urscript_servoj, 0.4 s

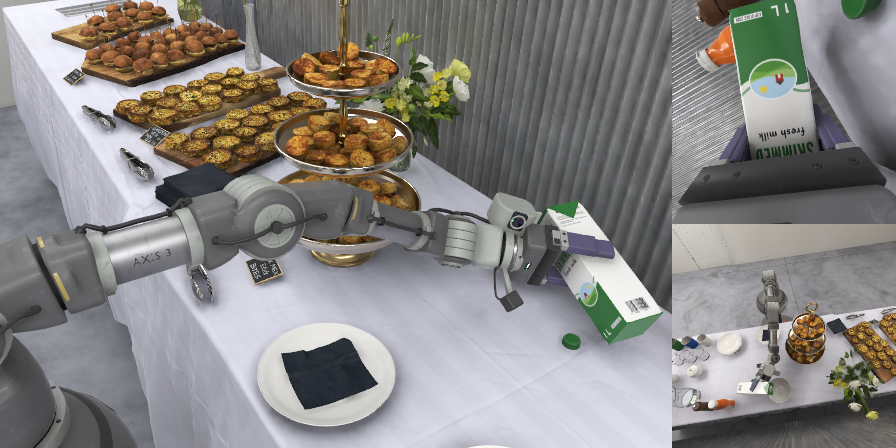R joints 44 83 -15 37 -107 33 58, 507 -729 97, 14 -98 -14, 25 17 -95, 70. Torso joints 22. Camera -357 -519 703, 81 20 -55, 23 -97 0
servoj([0.7725, 1.4410, -0.2549, 0.6536, -1.8643, 0.5823, 1.0178])
rq_move(64)
set_torso([0.022])

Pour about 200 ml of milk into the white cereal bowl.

servoj([0.7577, 1.4697, -0.3163, 0.6324, -1.8981, 0.6367, 0.9271])
rq_move(85)
